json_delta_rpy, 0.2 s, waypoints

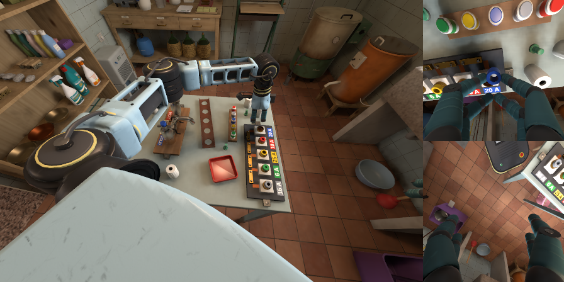R 388 -322 254, 0 0 -100, 38 93 0, 112, tips 19 -66 131, 19 66 131, -19 66 131, -19 -66 131. L 567 111 86, 5 -17 -98, 94 34 -1, 18, tips 19 18 131, 19 -17 131, -19 -8 128, -19 9 128. Base. Head 35 57. Camera 111 39 547, 44 31 -84, 57 -82 0

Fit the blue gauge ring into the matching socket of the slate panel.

{"right": {"position": {"x": -0.1, "y": 0.0, "z": 0.0}, "rotation": {"roll": 0.1, "pitch": 0.0, "yaw": 0.0}}, "left": {"position": {"x": 2.1, "y": -36.9, "z": -12.5}, "rotation": {"roll": -1.2, "pitch": -0.7, "yaw": 0.1}, "grip": 0.03, "thumb": {"thumb_x": 0.0, "thumb_y": -5.9, "thumb_z": -1.9}, "index": {"index_x": 0.0, "index_y": 9.8, "index_z": -3.8}, "middle": {"middle_x": 0.0, "middle_y": 1.1, "middle_z": 0.0}, "ring": {"ring_x": 0.0, "ring_y": -1.1, "ring_z": 0.0}}, "base": {"forward": -0.2, "left": 0.1, "turn_left": 0.0}}
